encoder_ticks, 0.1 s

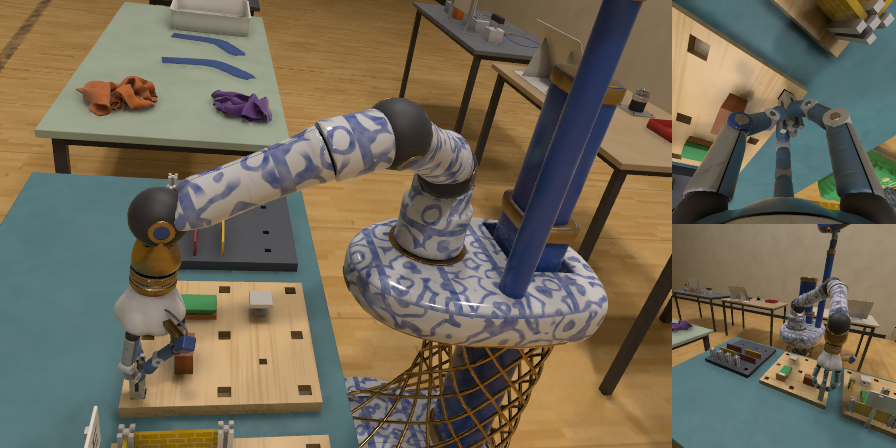R joints -55 58 -45 71 40 61 5, 579 300 59, 9 1 -100, 99 6 9, 9, tips 0 -5 145, 13 6 146, -17 8 145. Torso joints 498. Base. Camera 497 920 692, -22 -83 -51, -98 17 15
1426,2710,1540,2850,2503,2747,2110,9,0,-5,145,13,6,146,-17,8,145,498,0,0,2048

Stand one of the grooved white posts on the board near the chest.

1427,2714,1543,2853,2505,2740,2109,0,0,5,139,-7,-4,133,3,1,135,498,0,0,2048
